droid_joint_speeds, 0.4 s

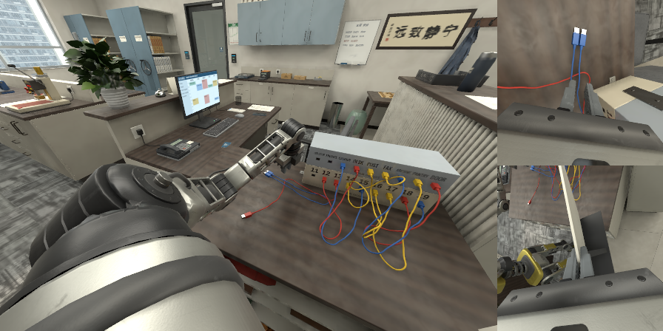R joints 131 65 -122 81 -41 88 -35, 453 -324 328, 4 58 -81, 77 -54 -35, 4. L joints 37 35 -8 83 23 -101 93, 533 437 101, 26 23 -94, 96 4 28, 18. Torso joints 462. Base. Head 55 35. Camera 91 72 502, 47 67 -57, 82 -57 0

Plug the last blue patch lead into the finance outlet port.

[0.00, 0.00, 0.00, 0.00, 0.00, 0.00, 0.00, 1.00, 0.40, -0.11, -0.31, -0.99, -0.24, 0.02, -0.15, 0.84, 0.000, 0.000, 0.000, 0.000, 0.00, 0.00]
